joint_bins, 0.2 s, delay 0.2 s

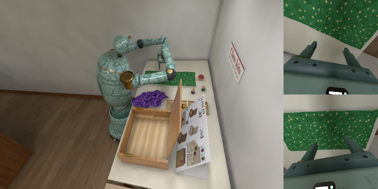R joints 107 27 -76 100 -132 129 143, 512 -92 141, 0 1 -100, -91 42 1, 88. L joints 106 12 -74 78 136 -133 0, 569 35 139, 0 -1 -100, -91 42 0, 88. Torso joints 187. Base. Camera -34 -1102 959, 18 69 -70, 91 -39 -14

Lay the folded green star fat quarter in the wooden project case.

128 128 128 127 128 128 128 205 128 128 128 127 128 128 127 203 128 131 136 112
